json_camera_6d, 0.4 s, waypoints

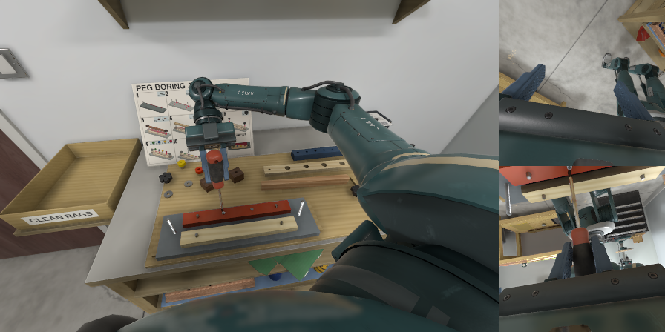R -74 24 440, 17 97 -16, 97 -14 19, 30. L -558 284 2, 0 74 67, 81 -39 44, 110. Base. Head -36 42. Camera 502, 0 -74 -67
{"right": {"position": [-0.074, 0.024, 0.440], "rotation": [-0.158, 0.189, 0.969, 0.972, -0.144, 0.187], "gripper": 0.030}, "left": {"position": [-0.558, 0.284, 0.002], "rotation": [-0.586, -0.541, 0.603, 0.810, -0.391, 0.437], "gripper": 0.110}, "base": [0.000, 0.000, 0.000], "head": [-0.626, 0.731]}

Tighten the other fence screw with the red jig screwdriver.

{"right": {"position": [-0.074, 0.027, 0.443], "rotation": [-0.152, 0.188, 0.970, 0.972, -0.149, 0.181], "gripper": 0.000}, "left": {"position": [-0.557, 0.284, 0.002], "rotation": [-0.586, -0.541, 0.603, 0.810, -0.391, 0.436], "gripper": 0.110}, "base": [0.000, 0.000, 0.000], "head": [-0.625, 0.731]}
